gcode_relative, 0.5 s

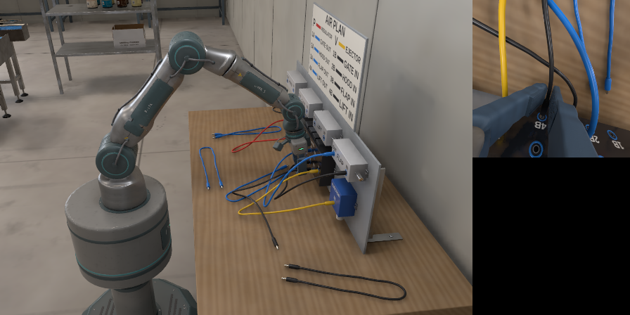R 644 64 862, 18 3 -98, -12 99 0, 9. Base. Camera 414 -1222 1663, 0 87 -50, 100 -1 -1

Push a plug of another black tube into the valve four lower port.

G91 G1 X4.5 Y0.2 Z0.4 A0.0 B0.0 C0.0 S0.0
